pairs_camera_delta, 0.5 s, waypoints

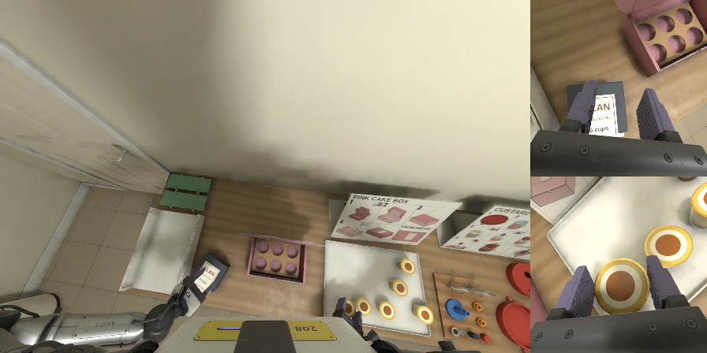R 331 518 693, 50 -40 77, 73 68 -11, 62. L -212 371 639, 49 -23 84, 73 64 -25, 50. Base. Head 0 69. Camera 932, 0 -36 -93

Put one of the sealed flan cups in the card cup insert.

R: position x=-78 y=-76 z=-28 rotation rx=+0.3 ry=-5.9 rz=-15.8 grip=-6 | L: position x=+0 y=+0 z=+0
